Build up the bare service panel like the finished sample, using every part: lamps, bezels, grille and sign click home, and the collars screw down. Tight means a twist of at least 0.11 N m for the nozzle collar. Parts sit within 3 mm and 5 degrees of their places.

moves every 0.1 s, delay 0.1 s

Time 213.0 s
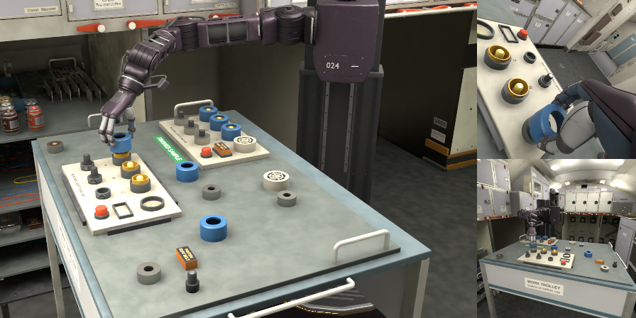C524 R427636585500600500434500425047t512509604i520567605m505569605r492535547l482535543e460590668

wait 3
R502501499500500501500
R503503498500500503500
R503508498
R502511500
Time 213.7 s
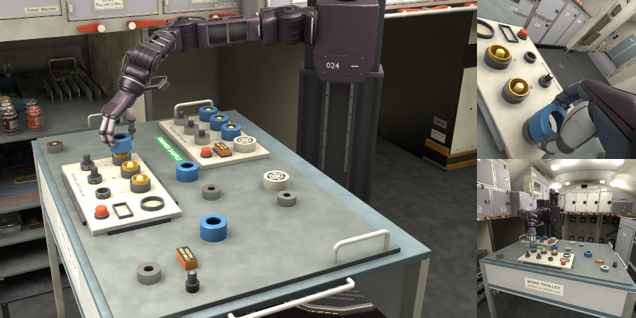C524 R428636584498600500434499425047t512509604i520567605m505569605r491535547l482535543e460591668

R501510500
R500508500
R501511500
R501515501
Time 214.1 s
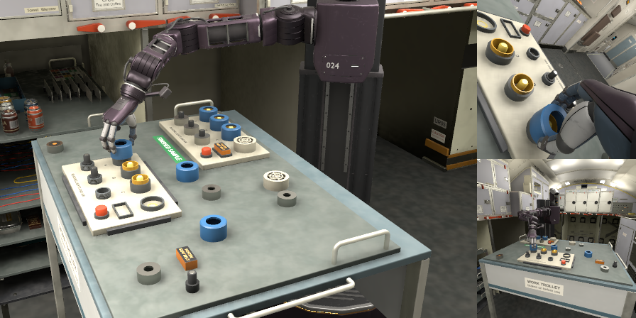C524 R428640584497600500434499425047t512509604i520567605m505569605r491535547l482535543e460592668

R501512501
hold
hold
hold
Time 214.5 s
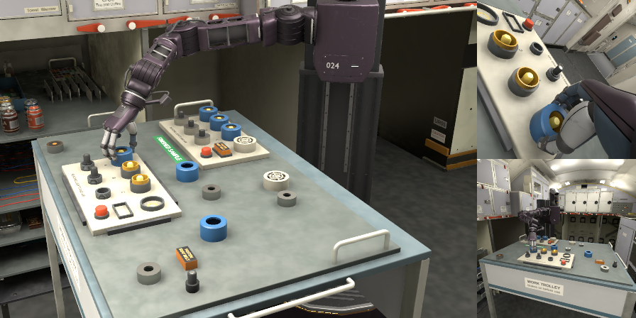C524 R428645584497600500434499425047t512509604i520567605m505569605r491535547l482535543e460593667

R501503500
R500506500
R500507500
R501506500
R501501500500500500500
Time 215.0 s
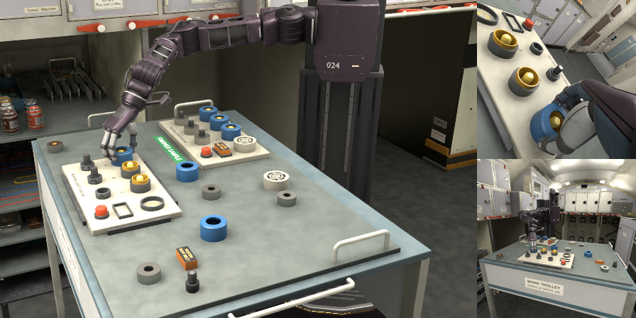C524 R428645584497600500434498425047t512509604i520567605m505569605r491535547l482535543e460593667

R501496500
R501496500
hold
hold
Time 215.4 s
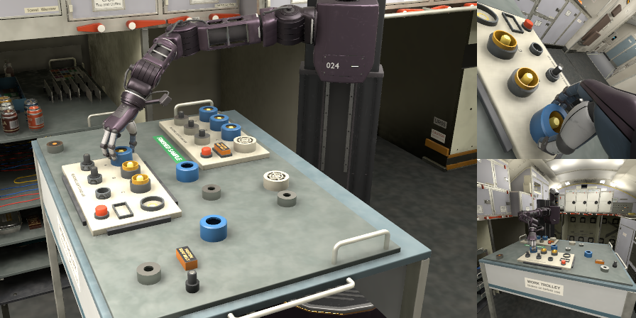C524 R427645584497600500434498425047t512509604i520567605m505569605r491535547l482535543e460593668

hold
hold
R501487501t502519498r500501500
R502475499
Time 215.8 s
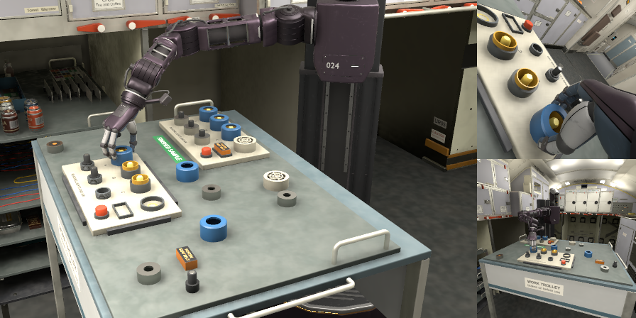C524 R428644584497600500434498425047t512509604i520567605m505569605r491535547l482535543e460593668

R507469489
R513473477
R517484466
R519496463
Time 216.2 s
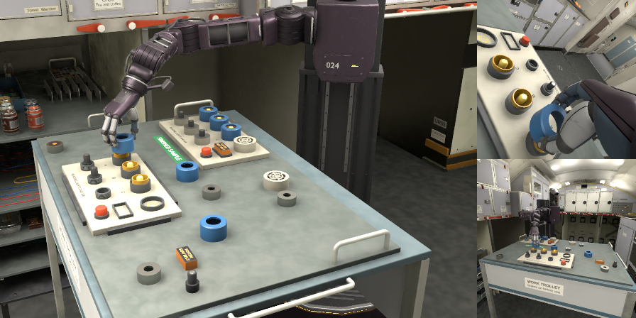C524 R430633579497600500434498425047t513509604i520567605m505569605r492536547l482535543e461591664

R517505467
R513508475e509502476
R508506487
hold
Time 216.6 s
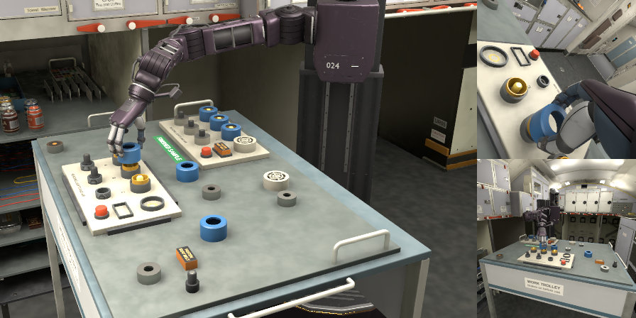C524 R436635566497600500434498425047t513509604i520567605m505569605r492536547l482535543e464593652

hold
hold
hold
R500505501
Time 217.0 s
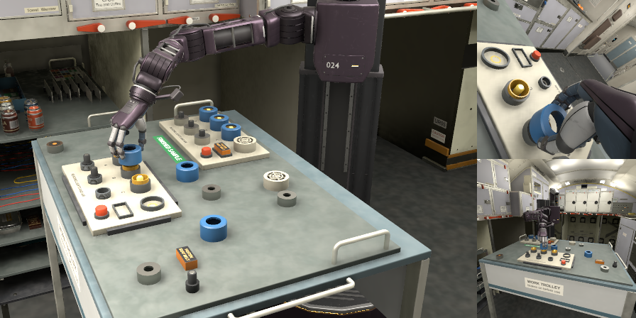C524 R436636566497600500434498425047t513509604i520567605m505569605r492536547l482535543e465593651

R500510501501500500500
R500510501
R501506500
R501504500
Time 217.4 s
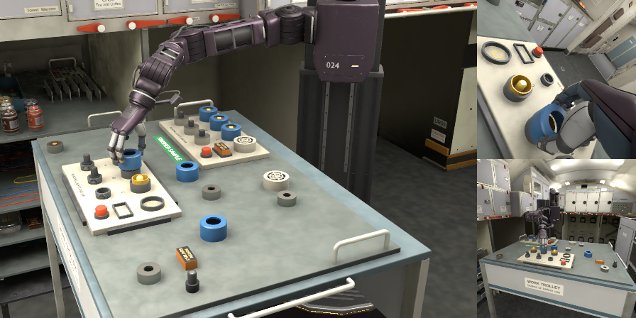C524 R436639566497600501434499425047t513509604i520567605m505569605r492536547l482535543e465594651

R501505501
R501511501
R501515501
R501512500
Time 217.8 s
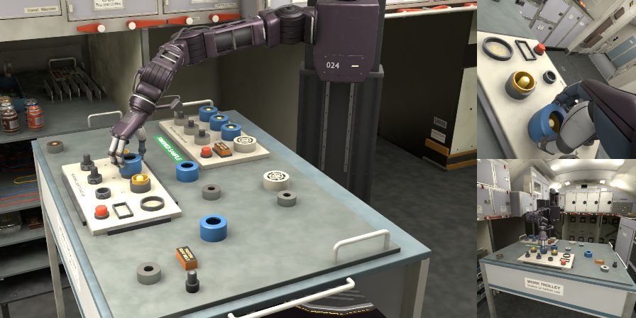C524 R436643566497600501434499425047t513509604i520567605m505569605r492536547l482535543e465595650

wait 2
Rt501515498i500494499m500493499
R501500501t500505500i500498500m500498500
Rt500499500i500501500m500501500
R501498501t500497500i500503500m500503500
R500490502500500499500t500495500i500505500m500505500
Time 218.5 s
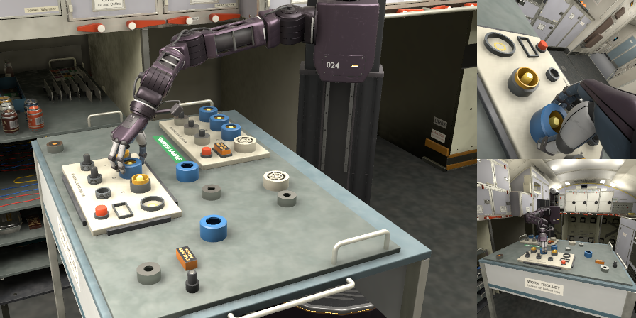C524 R436645566497600501434499425050t513507604i520569605m505571605r492536547l482535543e465596650

R499482503499500498500t500493500i499509500m500507500r500500503l500500502
R499484503499500498500t500496500i499506500m500504500r500499503l500499503
Ri500503500r500498506l500498505
Rr500499504l500499503
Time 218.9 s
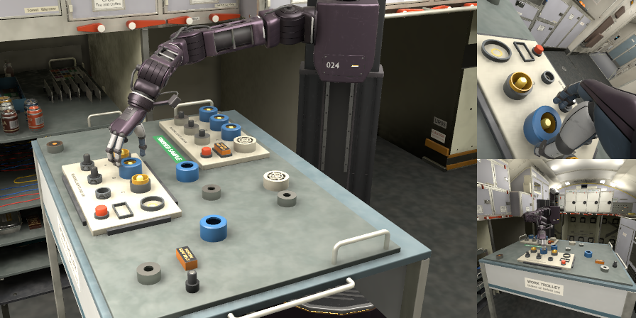C524 R436640567500600500434500425063t513501604i520577605m505577605r492535550l482534545e465595651

R501499500r500500503l500500502
Rr500500502l500500501
Rt500512500i500488500m500488500r500500502l501499502
hold
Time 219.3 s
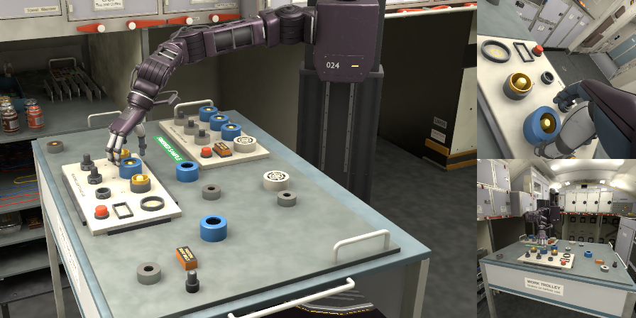C524 R436640567500600500434500425062t513502604i520576605m505576605r492534554l482533548e465595651

Rt500511500i500489500m500488500r500500501
Rt500503500i500495500m500495500
Rt500503500i500496500m500496500
Rt500503500
